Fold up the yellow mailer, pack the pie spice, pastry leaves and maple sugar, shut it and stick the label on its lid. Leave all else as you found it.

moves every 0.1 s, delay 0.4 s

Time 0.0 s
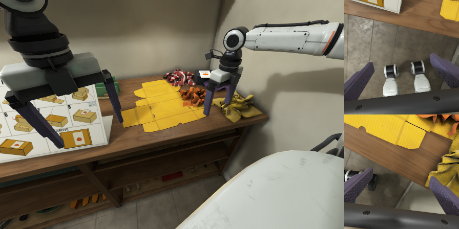C541 R548589365500600500581500559128e603515314 L448563308500600500581500559128e408508245 E464541

hold
R500498500 L500498500
R500491500e500491500 L500491500e500491500
R500483500e500482500 L500483500e500482500
R500477500e500478500 L500477500e500478500
R500474500e500477499 L500474500e501477500
R500475500e500478499 L500475500e501478500
R500479500e500480500 L500480500e500480500
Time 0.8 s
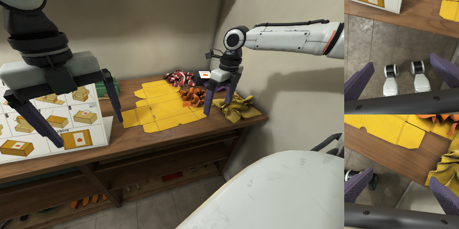C541 R548589365500600500581500559128e603516314 L448563308500600500581500559128e408509245 E464541

R500481500e500480500 L500481500e500480500
R500481500e500480500 L500481500e500480500
R500482500e500481500 L500482500e499481500
R500486500e500482501 L500487500e498483500
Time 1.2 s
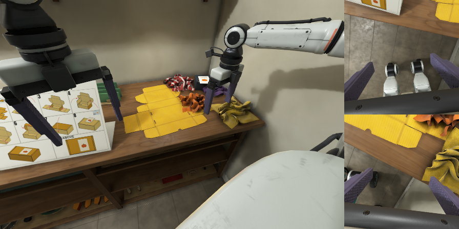C541 R548588365500600500581500559128e603516314 L448561308500600500581500559128e409508245 E464541

L500494500
hold
hold
hold
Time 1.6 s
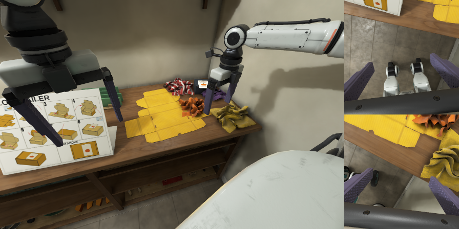C541 R548588365500600500581500559128e603516314 L448562308500600500581500559128e408508245 E464541

L500499500
E502500
E516500
E544499
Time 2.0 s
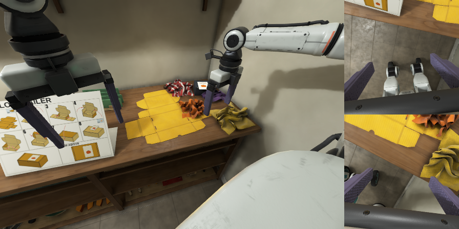C541 R548590365500600500581500559128e603515314 L448563308500600500581500559128e408508245 E464541

E577498
E608497
E630496
E639496
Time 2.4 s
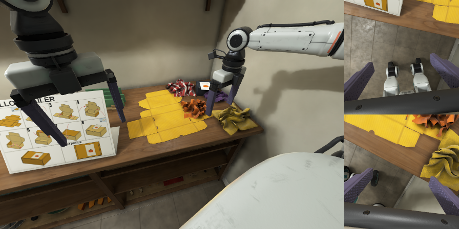C541 R553589363500600500583500556128e606515310 L451563309500600500583500556128e409508248 E466541

E635496
E618496
E589497
E554498
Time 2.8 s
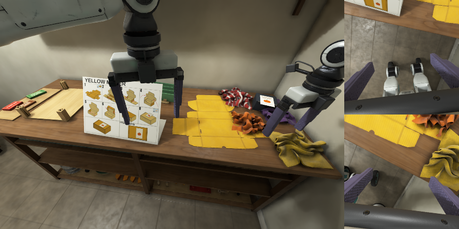C540 R607590325500600500599500513128e630515254 L492564322500600500599500513128e427508287 E493540

hold
hold
hold
hold
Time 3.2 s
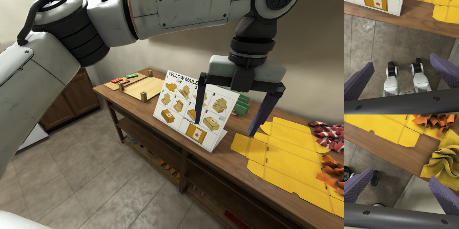C539 R639590263500600500594500465128e626516189 L536564315500600500594500465128e462508314 E521539

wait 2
B501500499
B508500494
B520500483
B534499471
R502502501 B546498461
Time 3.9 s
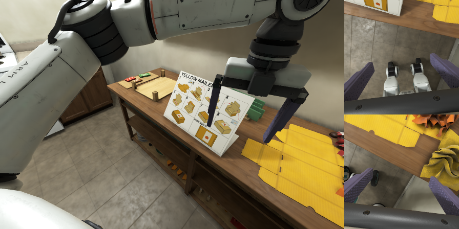C539 R641590254500600500591500460128e624516182 L541564312500600500591500460128e467508316 E524539

L502501501 B554498455
B559498451
B559497450
R500500500 B556497453
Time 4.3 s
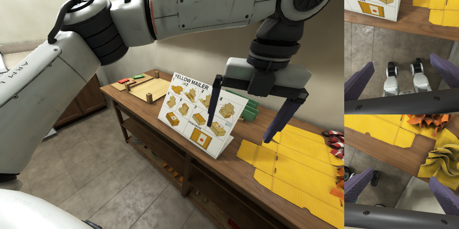C539 R641590255500600500591500460128e624516182 L541564312500600500591500460128e467508317 E524539

B549498459
B538499467
B525499477
B511500490
